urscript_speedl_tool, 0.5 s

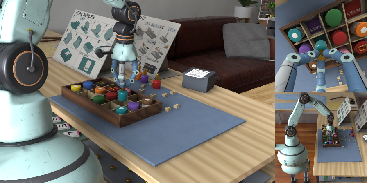R -26 399 1111, 1 100 1, 13 -1 99, 10, tips 0 -13 145, 11 6 145, -12 7 146. Base. Camera 518, 2 36 93, 100 -6 0

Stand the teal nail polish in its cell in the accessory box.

speedl(in_tool([0.001, -0.002, 0.050, 0.00, -0.02, 0.00]), a=5)
rq_move(255)
set_thumb([0.000, 0.000, 0.000])
set_index([0.000, 0.000, 0.000])
set_middle([0.001, -0.002, -0.002])
set_base([0.000, 0.000, 0.000])
